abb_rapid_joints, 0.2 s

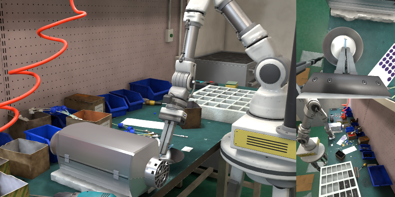R joints 0 35 27 142 110 15 2, 281 251 43, -1 52 -85, 100 0 -1, 3. Torso joints 330. Camera -240 1157 488, 52 -81 -25, -84 -54 2
MoveAbsJ [0.2,34.9,27.4,141.8,109.8,15.0,2.2], vmax, fine, tool0;
g_MoveTo 3.0;
Set_torso [329.5];

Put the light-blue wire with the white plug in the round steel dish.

MoveAbsJ [-6.0,35.5,22.3,143.0,118.9,18.5,-5.3], vmax, fine, tool0;
g_MoveTo 0.0;
